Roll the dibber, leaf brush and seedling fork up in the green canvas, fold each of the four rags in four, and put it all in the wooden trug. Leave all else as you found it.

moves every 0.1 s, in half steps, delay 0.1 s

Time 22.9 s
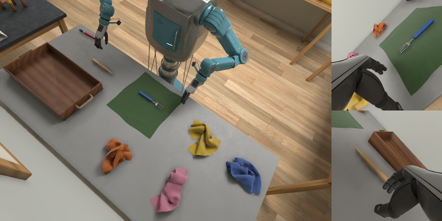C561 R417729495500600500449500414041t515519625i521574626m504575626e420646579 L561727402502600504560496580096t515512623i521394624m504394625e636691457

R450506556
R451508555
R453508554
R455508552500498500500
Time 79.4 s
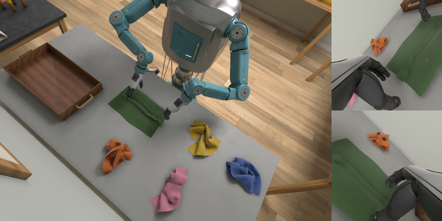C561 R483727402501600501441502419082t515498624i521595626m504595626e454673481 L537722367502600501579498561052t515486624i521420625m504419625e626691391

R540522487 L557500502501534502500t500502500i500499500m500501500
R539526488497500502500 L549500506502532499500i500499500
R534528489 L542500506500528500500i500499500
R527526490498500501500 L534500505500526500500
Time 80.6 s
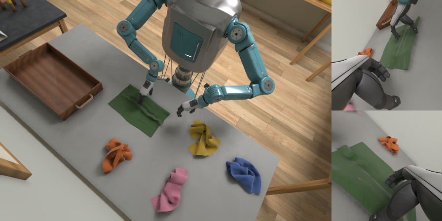C561 R497737397498600497441496419082t515498624i521595626m504595626e464679473 L555722369500600500597500524050t515486624i521421625m504421625e649676391

R500504500
R500510500
R502512499
R502512499
R501512502
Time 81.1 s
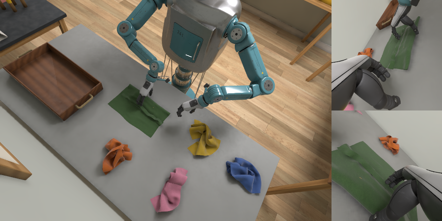C561 R497738397498600497441496419082t515498624i521595626m504595626e464680473 L555722369500600500597500524050t515486624i521421625m504421625e648676391

R500512503
R498512501
R499512498
R502512499
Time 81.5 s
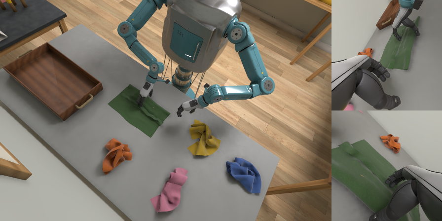C561 R497741397498600497441497419082t515498624i521595626m504595626e465681474 L555722369500600500597500524050t515486624i521421625m504421625e648676391

R500512500
R500510500
hold
hold
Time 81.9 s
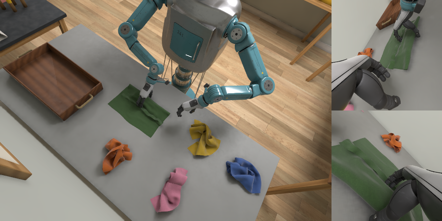C561 R497743397498600497441496419082t515498624i521595626m504595626e465682474 L555722369500600500597500524050t515486624i521421625m504421625e648676391

R500500500
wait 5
Rt500505500i500497500m500496500
Rm500495500
hold
Rt500505500i500497500m500495500
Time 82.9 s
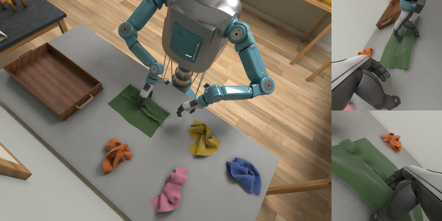C561 R497743397498600497441497419075t515502624i521592626m504592626e465682474 L555722369500600500597500524050t515486624i521421625m504421625e648676391

Rt500505500m500495500
Ri500497500m500495500
Rt500505500i500497500m500495500
Rt500505500m500495500
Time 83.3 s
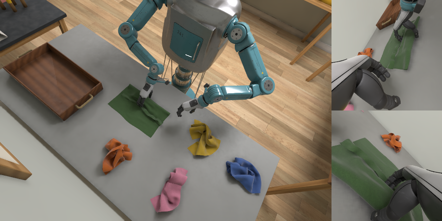C561 R497743397498600497441497419068t515505624i521589626m504586626e465682474 L555722369500600500597500524050t515486624i521421625m504421625e648676391

Ri500497500m500495500
Rt500505500i500497500m500495500
Rm500495500
Rt500505500i500497499m500494499
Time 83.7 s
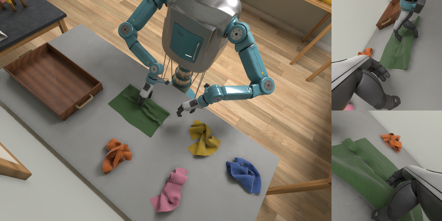C561 R497743397498600497441497419063t515507624i521586626m504584626e465682474 L555722369500600500597500524050t515486624i521421625m504421625e648676391

Ri500497499m500499499
Rt500501500i500496500
Ri500495500
hold
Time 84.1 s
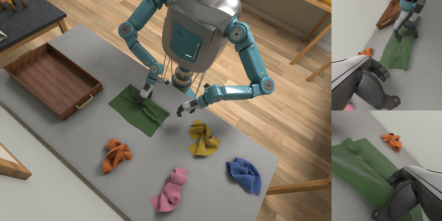C561 R497743397498600497441497419062t515507624i521584625m504584625e465682474 L555722369500600500597500524050t515486624i521421625m504421625e648676391

Rt500501500i500495500m500500501
Ri500495500
Ri500495500
Ri500495500m500500499
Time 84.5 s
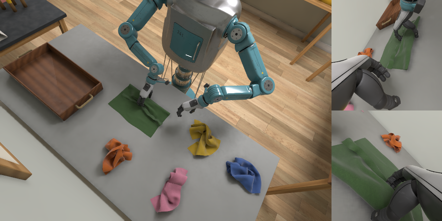C561 R497743397498600497441496419063t515506624i521582625m504583626e465682474 L555722369500600500597500524050t515486624i521421625m504421625e648676391

Rt500502500i500499500m500499499
Rt501507500i500497500m500498499
Rt501512500i500493500m500496500
Rt501516499i499491499m500495499
Ri499490499
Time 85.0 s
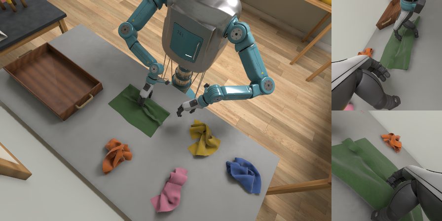C561 R497743397498600497441496419061t515506624i521583625m504583625e465682474 L555722369500600500597500524050t515486624i521421625m504421625e648676391

Rt501515499i499490499m500495499
Ri500490499
Rm500495500
Rt501513499i500491499m500494500
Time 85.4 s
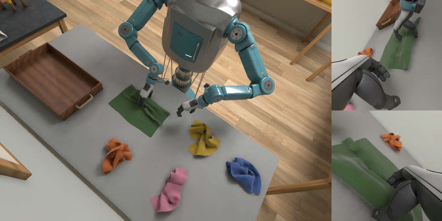C561 R497743397498600497441497419052t515512624i521578625m504580625e465682474 L555722369500600500597500524050t515486624i521421625m504421625e648676391

Rt500509499i500492499m500493500
R501500502t500508499
Rt500509499i500492499m500495500
Rt501510499i500491499m500495500
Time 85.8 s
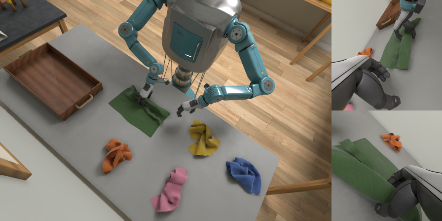C561 R497743397498600497441496419036t515522624i521572625m504573625e465682474 L555722369500600500597500524050t515486624i521421625m504421625e648676391

Rt501510498m500495499
R500498500505500496500t501511498i500490498m500494499
R500494500511500492500t501512498
R500488500514500489500i499491498m500494499
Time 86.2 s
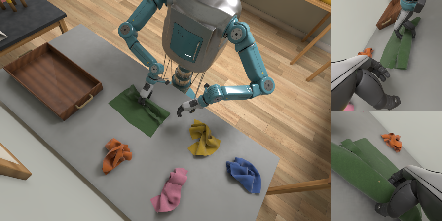C561 R497743397499600498441498419033t516522624i521570625m504571625e465682474 L555722369500600500597500524050t515486624i521421625m504421625e648676391

R501486502516500488500
R502486503518500487500
R502488503519500486500i500491498
R504490505521500484500m500494498
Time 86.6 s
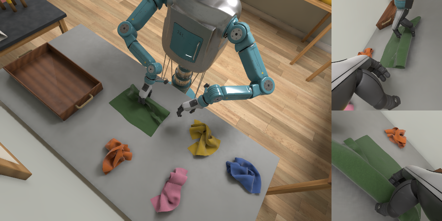C561 R497741398507599510441512420032t516523624i521569625m504570625e465680472 L555722369500600500597500524050t515486624i521421625m504421625e648676391

R505490506522500483500
R508490511524500482500t501512497i500491498
R511492514524500482500
R512494516524500482500
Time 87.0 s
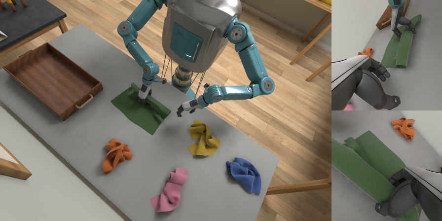C561 R499739400519595525444532423032t516522624i521568625m504569625e466678470 L555722369500600500597500524050t515486624i521421625m504421625e648676391

R513494518526500481500
R514494519527500480500
R514496519527500480500e511492484
R514496519527500480500
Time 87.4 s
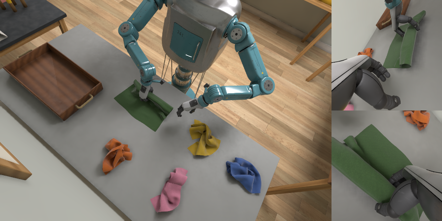C561 R502737405531585542450552431031t516523624i521568625m504569625e467677468 L555722369500600500597500524050t515486624i521421625m504421625e648676391

R514496519526500481500
R514496519526500481500
R513498518526500481500
R512500516527500482500
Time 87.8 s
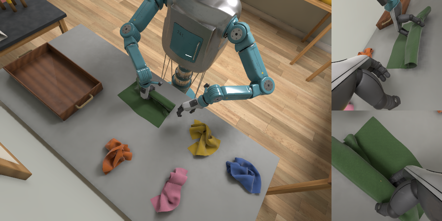C561 R506736409542570557459571443031t516523624i521568625m504569625e470677465 L555722369500600500597500524050t515486624i521421625m504421625e648676391

R512502516527500482500
R512502516524500482500
R511502514522500483500
R510502513521500484500
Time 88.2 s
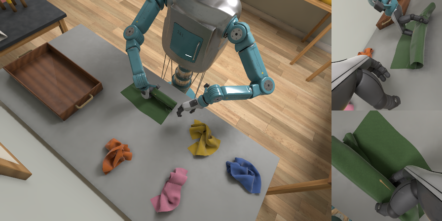C561 R508735413550552569469585458031t516523624i521568625m504569625e476677461 L555722369500600500597500524050t515486624i521421625m504421625e648676391

R508502511519500486500e528494477
R508504511519498486500e528486477
R507502510518498487500e531484474
R506502508516500491500e536488475
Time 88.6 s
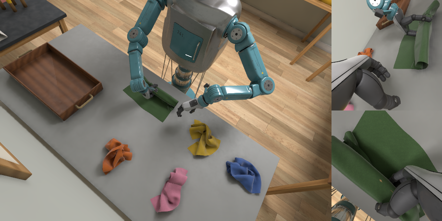C561 R511735416555536576479593471031t516523624i521568625m504569625e482676457 L555722369500600500597500524050t515486624i521421625m504421625e648677391

R505502506514500492500e540490477
R502502503508500494500e531494484
R500500500t500506499i500495499m500498500e512498493
Ri500496500
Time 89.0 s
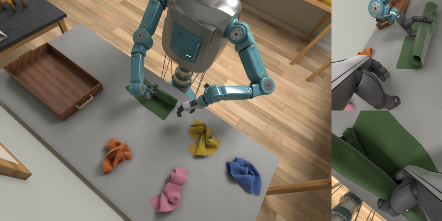C561 R512735418557524578485597480015t516533622i521562623m504564623e489674452 L555722369500600500597500524050t515486624i521421625m504421625e648677391

Rt500503500m500498501
Rt500504500i499495499
R500500500i499494499m500497500
Rt500505499i500494499m500497499
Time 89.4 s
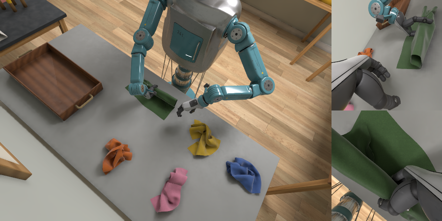C561 R512735418557524578486597480013t516534622i521561624m504563624e489674452 L555722369500600500597500524050t515486624i521421625m504421625e648676391

Rt500506499m500497499
Ri500493498m500497499
L496496508500496500500t500506500i500494500m500494500
R501500502498500501500t501507498m500497499 L487490520500488503500t500512500i500488500m500488500
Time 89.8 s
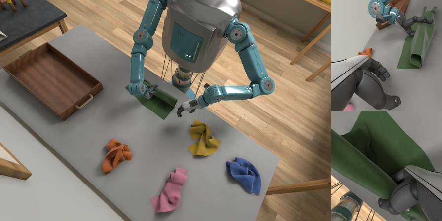C561 R512735418557525578486597480011t515534622i521560624m504561624e489674452 L555722369500600500597500524050t515486624i521421625m504421625e648676391

L481486532498482504500t500516500i500484500m500484500
R502502503497500502500 L477484540498480504500t500513500i500488500m500487500
R502502503 L472484543498478504500
R502502503497502502500t501506499e479498508 L470484547498474504500
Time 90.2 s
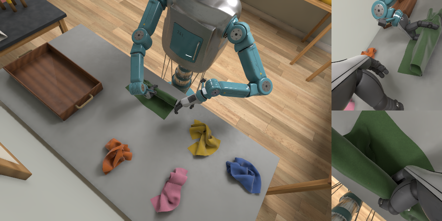C561 R512736418557526578485597479010t515535622i521560624m504560624e487674454 L552719375498600499594502534080t515500625i521406626m504406626e647680392

R502502503497502502500e479496508 L467486550498472504500i500499500
R502504503495500504500 L465488554496470505500
R502504503495500504500 L462492556496470505500
R502502503495500504500 L460496557498470507500
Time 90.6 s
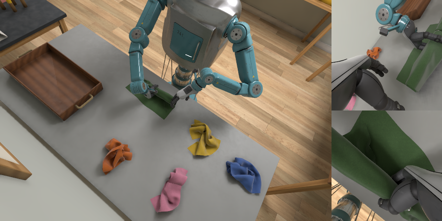C561 R513736419556529577483596477010t515535623i521560624m504559624e483674456 L545716385496600497585506552085t515504624i521403626m504403626e638689394

R501502504495500504500 L459500558495472506500
R501504504 L457504562494474505500
R504504505497500502500 L454508562494476505500
R504504505495500504500i499493499 L454512559494478505500
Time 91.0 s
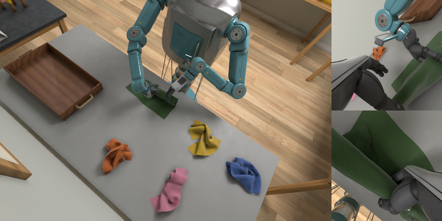C561 R513737419556533576481594474010t515535623i521559624m504559624e480675457 L536716397492599492572511568085t515504624i521403626m504403626e623702402

R504504505t501507498 L460514550494480505500
R504504505497500502500m500499500 L466516541495480504500
R502504503t501508498m500499500 L472522529496486505500
R502504503496500501500i500493498 L477532520495494504500e490508517
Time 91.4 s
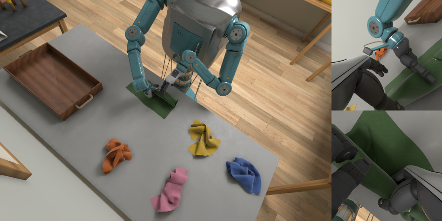C561 R514738420555537575478593471009t515534623i521559625m504557623e477675459 L528719407490599487560516578085t515504624i521403626m504403626e609709411

R502504503m500499500 L484540512495500504500e503504508
R502504503498502501500i500493498 L485542506
L490532503
R501502502500500500500i500493498 L496514501498500501500
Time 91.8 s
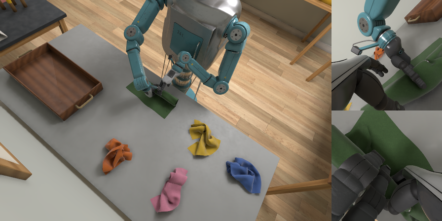C561 R514738421554539574477592468008t515534623i521559624m504556623e475676460 L524726410489598484558520579085t515504624i521403626m504403626e608710414

hold
hold
hold
hold
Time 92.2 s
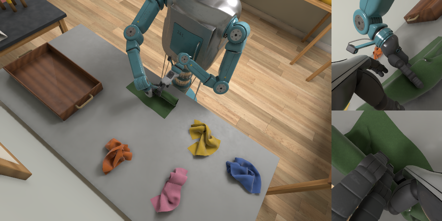C561 R514738421554540574476592468008t515534623i522558624m504555623e475676461 L523728410488598483558521579085t515504624i521403626m504403626e609711415

Rt502509498
hold
hold
Ri499493498
